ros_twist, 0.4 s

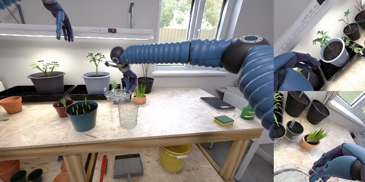R 851 -45 184, -4 7 -100, 70 -71 -8, 0, tips 14 38 143, 23 49 145, 5 48 143, -10 44 138. L 849 268 478, 0 0 -100, -100 0 0, 116, tips 15 27 139, 23 -111 142, 6 -111 142, -10 -112 137. Camera 165 -10 444, 93 -13 -36, -13 -99 2

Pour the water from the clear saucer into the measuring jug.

right_twist: {linear: {x: 0.000, y: 0.000, z: 0.000}, angular: {x: 0.00, y: 0.00, z: 0.00}}
right_gripper: {position: 0.000}
right_thumb: {thumb_x: 0.000, thumb_y: 0.000, thumb_z: 0.000}
right_index: {index_x: 0.000, index_y: 0.000, index_z: 0.000}
right_middle: {middle_x: 0.000, middle_y: 0.000, middle_z: 0.000}
right_ring: {ring_x: 0.000, ring_y: 0.000, ring_z: 0.000}
left_twist: {linear: {x: 0.000, y: 0.000, z: 0.000}, angular: {x: 0.00, y: 0.00, z: 0.00}}
left_gripper: {position: 0.116}
left_thumb: {thumb_x: 0.000, thumb_y: 0.000, thumb_z: 0.000}
left_index: {index_x: 0.000, index_y: 0.000, index_z: 0.000}
left_middle: {middle_x: 0.000, middle_y: 0.000, middle_z: 0.000}
left_ring: {ring_x: 0.000, ring_y: 0.000, ring_z: 0.000}
